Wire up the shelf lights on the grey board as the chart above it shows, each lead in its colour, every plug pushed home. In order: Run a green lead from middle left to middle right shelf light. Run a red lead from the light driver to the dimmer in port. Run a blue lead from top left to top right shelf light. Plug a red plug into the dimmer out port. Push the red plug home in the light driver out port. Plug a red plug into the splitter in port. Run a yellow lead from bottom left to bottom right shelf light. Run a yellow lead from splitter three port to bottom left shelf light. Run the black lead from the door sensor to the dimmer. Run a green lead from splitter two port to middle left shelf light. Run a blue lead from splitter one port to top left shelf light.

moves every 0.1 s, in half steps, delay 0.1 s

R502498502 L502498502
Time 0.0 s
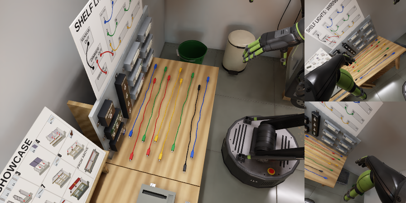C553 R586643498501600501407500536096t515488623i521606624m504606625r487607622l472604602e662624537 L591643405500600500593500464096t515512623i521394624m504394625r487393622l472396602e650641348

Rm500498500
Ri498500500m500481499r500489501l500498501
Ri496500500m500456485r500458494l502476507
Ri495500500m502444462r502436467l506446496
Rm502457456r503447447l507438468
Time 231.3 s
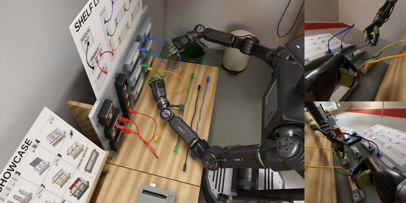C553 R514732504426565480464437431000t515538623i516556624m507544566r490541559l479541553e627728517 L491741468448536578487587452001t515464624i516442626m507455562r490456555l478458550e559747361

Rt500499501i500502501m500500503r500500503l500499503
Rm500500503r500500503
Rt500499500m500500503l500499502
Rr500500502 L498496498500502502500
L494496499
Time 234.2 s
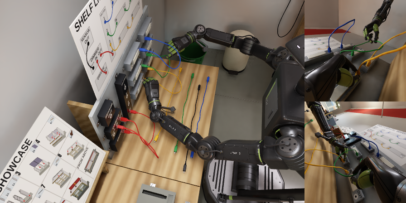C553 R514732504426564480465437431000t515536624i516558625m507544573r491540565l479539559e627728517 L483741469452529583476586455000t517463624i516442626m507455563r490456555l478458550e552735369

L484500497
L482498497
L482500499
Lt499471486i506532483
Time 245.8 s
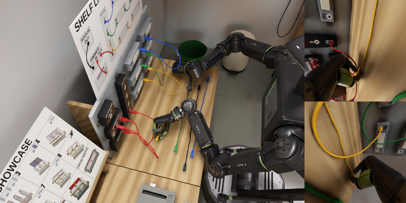C553 R532759505520571567404501527000t515537624i516558626m507544564r490541557l479540552e606716514 L499759395472571435591499459000t515464624i516442626m507455564r490459557l479460552e566755356

R557458475496498499500t503515495i503482493l500501499e523480518 L567460484505508507500r500499499l500499499
R571462471492494497500r499501499l500501499e535476524 L584464481505508509500t503483494i502518493
R574470467491492494500t503519493i504479492r499502499 L586466481507512509500t503480492i503521491r500499499
R567478460491488494500t503522491i504476490 L577464484507514509500t503477491i503524489
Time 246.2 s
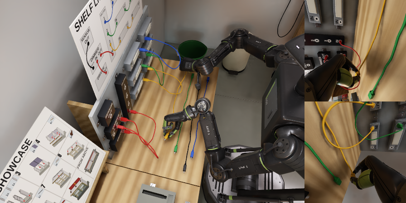C553 R546751499519574565403503525001t515536624i516558626m507545563r490542556l478541551e613712519 L514751393463571441588507453001t515465624i517443626m507455562r490458556l478459551e571759350

R541492448492480497500t503525489i503473487r500501500 L546456489509518508500t504474489i504527487e502502478
R514504435492474497500t507528488i497472485 L514448498511524506500t505471487i506529485
R494512426494470497500t510526489i500473486 L491440503512530504500t505468485i506532483
R484516421496466499500t511519493i502482492m500500499l500501500 L481434507512532504500t504475490i505525488
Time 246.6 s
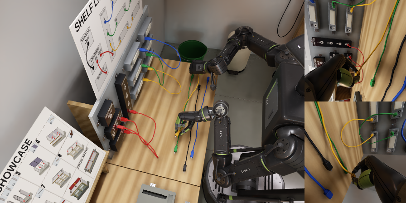C553 R553750488510577563401507508000t510536624i517557626m507545563r490543556l478542551e613713519 L521741393450573454578516440000t515464624i516443626m507455562r490457555l478458551e570759347

R482516420494466499500t511515495i502486495 L476432508512532504500t504480493i504520492
R482516420494466499500 L476434508514532504500t504477491i505523490e460472485
R482516420496464501500t505516494 L476434508514532504500t504474489i503527487e454464472
R480516422496464501500t501515495m500500501 L477436506514532504500t506472487i500530484e461468476
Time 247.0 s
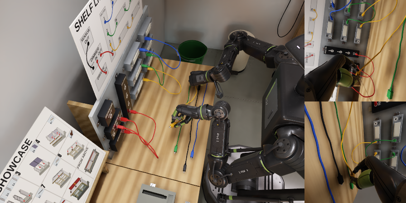C553 R548754470494579561402507481001t519535624i517558626m507545562r490543556l478542551e606717514 L516726396439575475561524424000t513464624i519443626m507455562r490457555l478458551e561752344

R477508429494466501500t500516494i502483493 L480444501512534504500t508469485i506532483e477478480
R471498439493466503500 L485456495508534503500
R464484450495466505500t501519492i503479491l501499500 L492466489506534503500
R458474457495466507500t501523491i503477490e488482500 L497478483504532503500
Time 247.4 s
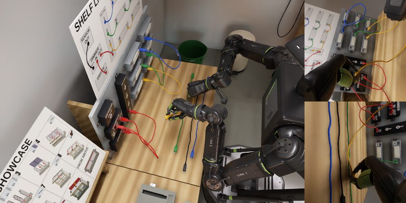C553 R542756455478581554411505456001t519536624i517558626m507545563r490543556l478542551e602718511 L511715397433574496539531413000t514464624i516443626m507455562r490457555l478458551e557748339

R456468461495464507500t501525489i502473487e488474500 L497484479504532503500
R453466462497464508500t504528488i499470484 L498486477502534502500
R453466462494466509500t507530485i503467482 L500486478502534502500
R453468462494466509500i505468483 L499486480502534502500
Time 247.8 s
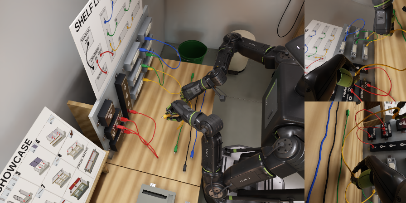C553 R531749446460581543425499433000t515536624i517558626m507545563r490543556l478542551e599713511 L510711393433573515515533407000t514464624i516443626m507455562r490457555l478458551e557748330

R453466464494466509500i506469484 L499486480502534502500
R453468466495466507500 L497484479502532502500
R450470468495466507500 L495486483502530502500
R448472473496468510500 L490488488500528502500
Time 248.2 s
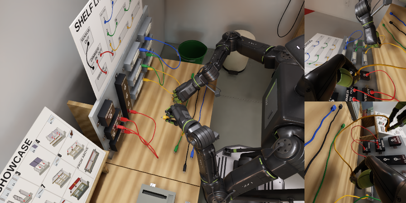C553 R519743437446580528445492417000t519537624i516558626m507545563r490543556l478542551e595710509 L510708389437571532491535407000t514464624i516443626m507455562r490457555l478458551e557745324

R441480489496474510500t501529486 L474492498499520504500
R434490506496480510500 L458496509499512504500t508476490i505525488e485488516
R426498519498484512500 L446500520499504504500t507479492i504522491e482488525
R423502524498486512500 L439504527499500504500t506485495i503516494e482484525
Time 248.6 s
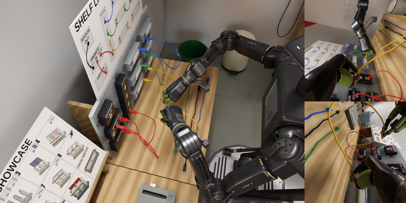C553 R504739435437576515463487408000t520537624i516558626m507545563r490543556l478542551e592707507 L502707390441570540478534409000t516464624i516443626m507455562r490457555l478458551e553742326

R425502526498488512500 L439504527497498504500t502482493i503519492e482482525
R431502523498490510500 L444502523499498506500t501479492i504522491
R448500518501492508500t499529486 L459502516t501476490i505525489
R468496511501494506500t499526488i506471485 L476500510t501473488i506528486
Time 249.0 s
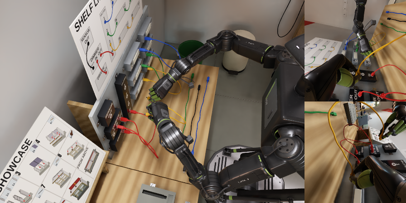C553 R489740439431572509471484406000t520537624i516558626m507545563r490543556l478542551e588705504 L490708395439569539478533408001t519464624i516443626m507455562r490457555l478458551e550739330

R487498504499498504500t498523490i505474487 L491498505500500502500t501474489i505527487
Rt497515495i503481493m500500499l500501500 Lt500483494i504519493l500499500
Rt497513496i503484494 L502496500t499485495i503516494
hold
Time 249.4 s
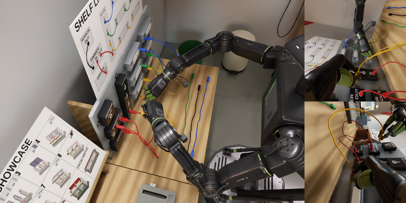C553 R484740440429570507473483405001t517536624i516558626m507545562r490543556l478542551e586705502 L486709396438568539478532408001t518464624i519442626m507455562r490457555l478458551e549738332

Li499517493
Rt502516494m499500501
R504498501
R504498503 L504498501
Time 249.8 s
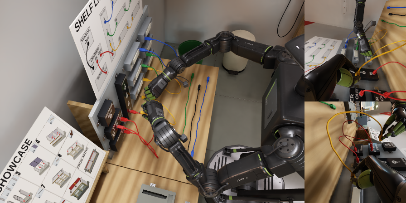C553 R484740440429570507473483405001t514535624i517557626m507545562r490543556l478542551e586705502 L486709396438568539478532408001t516465624i516443626m507455562r490457555l478458551e549738332

hold
L502498500
hold
hold
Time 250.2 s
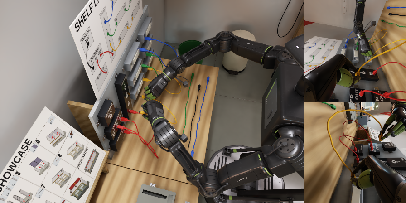C553 R484740441429570507473483405001t514535624i517557626m506545563r490543556l478542551e587705502 L486709396438568539478532408001t516465624i516443626m507455562r490457555l478458551e549738332

hold
hold
Rt504516495
hold
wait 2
